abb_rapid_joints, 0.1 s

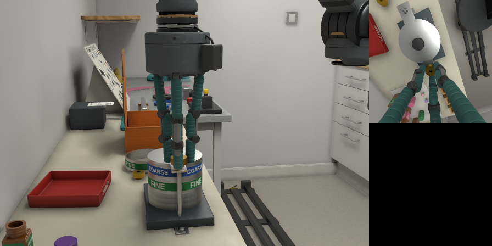R joints 25 -51 43 79 -18 68 -103, 598 129 123, 0 1 -100, -94 -35 -1, 26. Torso joints 750. Camera 663 745 325, -12 -97 -23, -99 12 -1
MoveAbsJ [25.1,-51.2,43.4,78.6,-18.1,67.6,-103.0], vmax, fine, tool0;
g_MoveTo 25.7;
Set_torso [750.0];

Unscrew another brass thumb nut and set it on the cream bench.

MoveAbsJ [25.4,-51.6,43.1,79.2,-17.9,67.0,-132.2], vmax, fine, tool0;
g_MoveTo 20.8;
